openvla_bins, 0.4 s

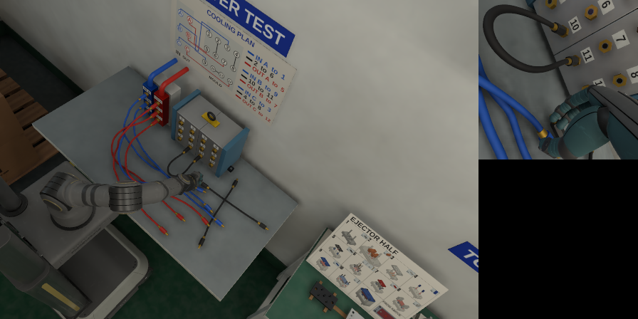R -187 113 1506, 4 56 83, 37 -77 51, 23, tips 13 22 105, 18 57 105, 3 58 105. Base. Camera 1392, 19 -50 -84

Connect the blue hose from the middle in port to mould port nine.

127 134 137 128 128 128 73 128 128 128 128 128 128 128 128 128 128 128 128
